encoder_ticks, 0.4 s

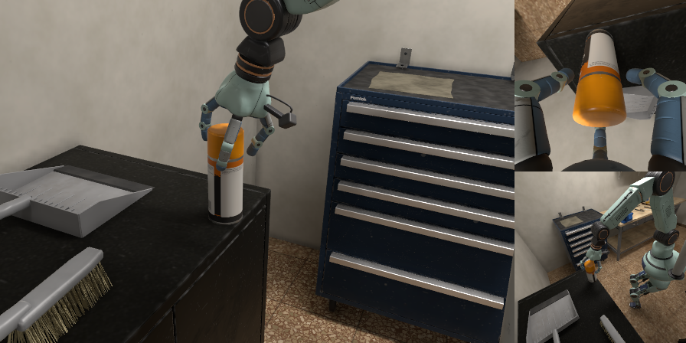R joints -36 17 99 -8 38 -53, 453 320 141, 27 18 -95, -8 98 17, 80, tips 0 -48 146, 41 24 146, -42 24 146. Torso joints 267. Camera -284 550 462, 84 -33 -43, -35 -94 3
1644,2243,3180,1956,2478,1443,80,0,-48,146,41,24,146,-42,24,146,267

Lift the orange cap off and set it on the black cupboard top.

1642,2262,3101,1973,2592,1427,68,0,-45,146,39,22,146,-39,22,146,267
